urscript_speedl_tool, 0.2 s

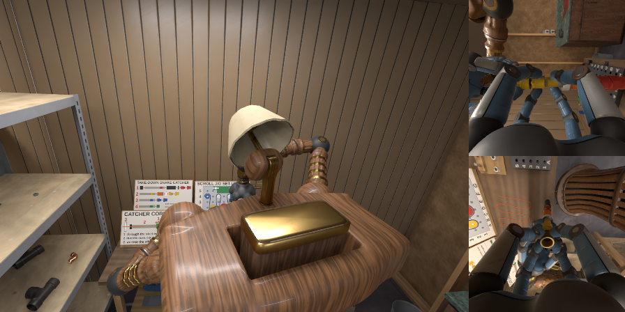R 71 709 936, 0 100 1, -60 1 -80, 22, tips 0 -20 178, 21 0 178, 0 22 178, -21 0 179. L 62 776 936, 98 0 -19, -13 70 -70, 33, tips 0 23 177, 28 1 177, -1 -30 177, -24 -2 178. Base. Camera 1127, 2 39 92, 100 -5 0

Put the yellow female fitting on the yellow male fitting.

speedl(in_tool([0.005, 0.000, 0.003, -0.01, 0.03, 1.77]), a=5) # right
rq_move(246) # right
set_thumb([0.000, 0.000, 0.000]) # right
set_index([0.000, 0.000, 0.000]) # right
set_middle([0.000, 0.000, 0.000]) # right
set_ring([0.000, 0.000, 0.000]) # right
speedl(in_tool([0.002, 0.001, 0.001, 0.00, 0.00, 0.00]), a=5) # left
rq_move(232) # left
set_thumb([0.000, 0.000, 0.000]) # left
set_index([0.002, -0.005, -0.001]) # left
set_middle([0.000, 0.000, 0.000]) # left
set_ring([0.000, 0.000, 0.000]) # left
set_base([0.000, 0.000, 0.00])
